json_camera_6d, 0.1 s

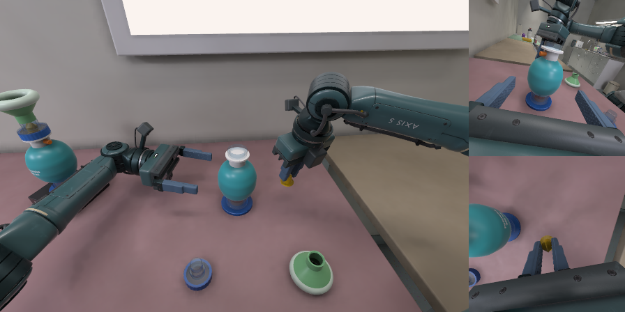R 127 40 507, -11 65 75, 88 -29 38, 18. L -80 36 511, 98 16 -9, -17 57 -80, 110. Base. Camera 430, 0 -80 -59
{"right": {"position": [0.127, 0.040, 0.507], "rotation": [-0.466, -0.704, 0.537, 0.878, -0.290, 0.381], "gripper": 0.018}, "left": {"position": [-0.080, 0.036, 0.511], "rotation": [0.072, -0.805, -0.588, -0.167, 0.572, -0.803], "gripper": 0.110}, "base": [0.000, 0.000, 0.000]}

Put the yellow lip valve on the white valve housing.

{"right": {"position": [0.101, -0.008, 0.469], "rotation": [-0.550, -0.667, 0.502, 0.825, -0.337, 0.454], "gripper": 0.014}, "left": {"position": [-0.080, 0.036, 0.511], "rotation": [0.072, -0.805, -0.588, -0.167, 0.572, -0.803], "gripper": 0.110}, "base": [0.000, 0.000, 0.000]}
